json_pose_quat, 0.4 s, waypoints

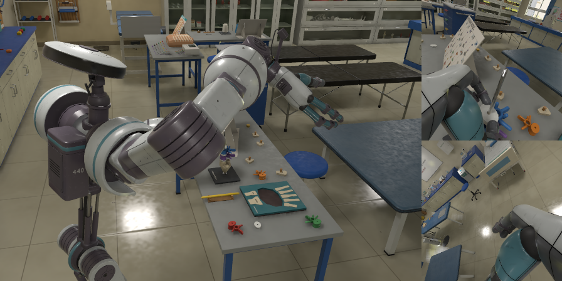R 426 -595 818, 85 -39 -35, -51 -74 -43, 119, tips 21 -14 152, 30 130 154, 6 130 155. L 854 184 190, 41 -57 -72, -79 -61 4, 20, tips 25 -30 133, 25 -85 135, 9 -56 78. Base. Camera -526 -1087 1210, 63 63 -46, 72 -69 3
{"right": {"position": [0.426, -0.595, 0.818], "rotation": [0.014, -0.740, 0.358, -0.569], "gripper": 0.119, "thumb": [0.021, -0.014, 0.152], "index": [0.030, 0.130, 0.154], "middle": [0.006, 0.130, 0.155]}, "left": {"position": [0.854, 0.184, 0.190], "rotation": [0.182, 0.836, -0.400, 0.329], "gripper": 0.020, "thumb": [0.025, -0.030, 0.133], "index": [0.025, -0.085, 0.135], "middle": [0.009, -0.056, 0.078]}, "base": [0.000, 0.000, 0.000]}

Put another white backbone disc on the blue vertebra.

{"right": {"position": [0.427, -0.595, 0.817]}, "left": {"position": [0.853, 0.184, 0.184], "rotation": [0.182, 0.836, -0.399, 0.329], "gripper": 0.004, "thumb": [0.024, -0.037, 0.131], "index": [0.026, -0.078, 0.133]}}
